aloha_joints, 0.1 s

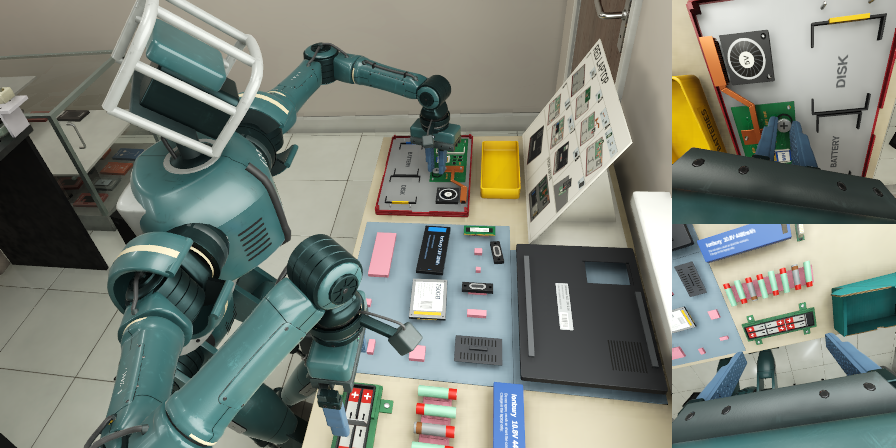R joints 114 71 -81 114 -68 115 -131, 351 -325 254, -1 0 -100, 0 -100 0, 110. L joints 85 82 -91 106 88 -84 -85, 393 431 35, 0 0 -100, -95 32 0, 18. Torso joints 266. Base. Camera 507 -690 866, -26 71 -66, 97 21 -15
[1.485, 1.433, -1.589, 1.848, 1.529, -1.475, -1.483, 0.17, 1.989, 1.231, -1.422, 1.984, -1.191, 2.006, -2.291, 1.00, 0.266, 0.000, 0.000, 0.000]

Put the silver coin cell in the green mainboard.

[1.482, 1.433, -1.590, 1.847, 1.527, -1.471, -1.475, 0.13, 1.989, 1.231, -1.422, 1.984, -1.191, 2.006, -2.291, 1.00, 0.266, 0.000, 0.000, 0.000]
